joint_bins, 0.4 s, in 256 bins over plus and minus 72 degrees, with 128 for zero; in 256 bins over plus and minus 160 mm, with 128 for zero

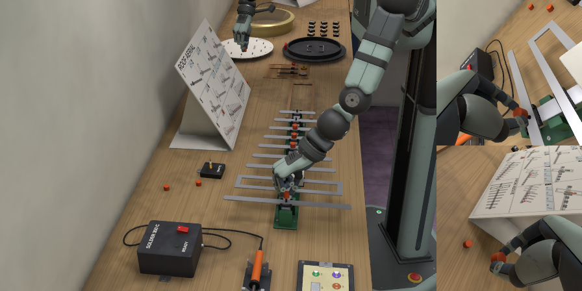R joints 85 81 87 101 53 -21 -126, 432 -352 922, 0 0 -100, 50 87 0, 4, tips 13 28 104, 13 50 105, 6 38 52, -9 36 47. L joints 139 51 -28 99 -18 1 -54, 440 500 886, 0 0 -100, -100 -1 0, 4, tips 13 -28 104, 13 -50 105, 5 -37 53, -8 -36 47. Torso joints 767. Base. Camera 648 1535 1638, -5 -86 -51, -100 8 -5

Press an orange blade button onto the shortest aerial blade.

128 128 128 128 128 128 128 0 128 128 128 128 128 128 128 128 128 128 128 128 125 129 130 127 128 129 127 0 128 128 128 128 128 128 128 128 128 128 128 128 128 128 128 128
